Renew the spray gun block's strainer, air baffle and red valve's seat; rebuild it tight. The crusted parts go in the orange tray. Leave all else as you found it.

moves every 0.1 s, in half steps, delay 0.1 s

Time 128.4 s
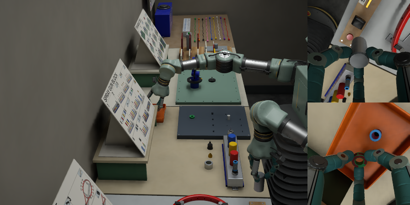C527 R488752722466594506594534492020t500482647i516509646m484509646e579691721 L580718528500600500443500418026t500521646i518490646m482490646e637683494

hold
R506512501
R506526501
R506538501
R504540501
R504536501
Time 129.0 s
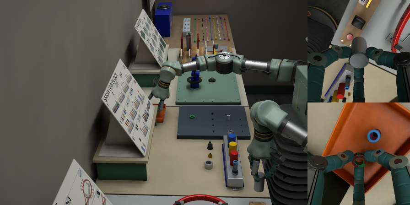C527 R489757722467594507594534492020t500482647i516509646m484509646e579694722 L580718528500600500443500418026t500521646i518490646m482490646e637683494

R504526499
R506516501
hold
hold
hold
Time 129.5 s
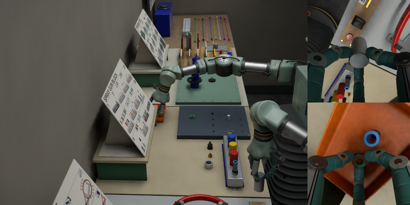C527 R489761722466594506594534492020t500482647i516509646m484509646e579696722 L580718528500600500443500418026t500521646i518490646m482490646e637683494

Rt500505498i494496497m505497498
Rt500502499i498499499m502499499
Rt500499500i501500500m499500500
R504496499t500498500i502501500m498501500
Rt500497500i503502500m497502500
Rt500496500i503502500m496503500
Rt500493500i505503500m493504500
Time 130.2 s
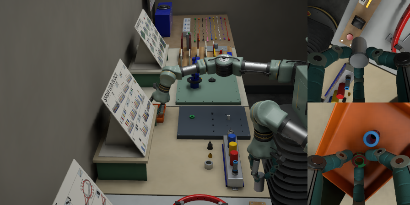C527 R489761722467594506594534492026t500479647i519511647m482511646e579696722 L580718528500600500443500418026t500521646i518490646m482490646e637683494

R504498501m494503501
Rm494503501
Rm495503501
hold
Rm496503501
R506496499m496503502
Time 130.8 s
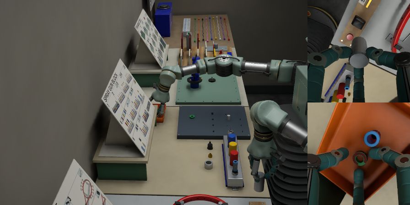C527 R489761722466594506594534492038t500473647i523513647m476513646e579696721 L580718528500600500443500418026t500521646i518490646m482490646e637683494

R508478499
R512458498498502498500m496503502
R529444494495508495500m498501501
R553442487493516491500m502498500
R576454478492522487500m503498499
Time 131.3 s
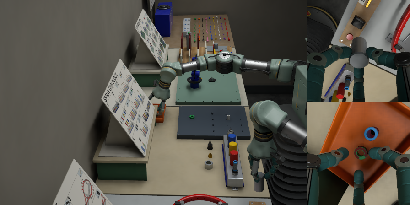C527 R492754721469595506594532488041t500473647i523513647m473515648e581691725 L580718528500600500443500418026t500521646i518490646m482490646e637683494

R590466476490526483500m503498499
R595478473489530481500
R595486473487532480500
R593494472489532479500
R593496472489532477500
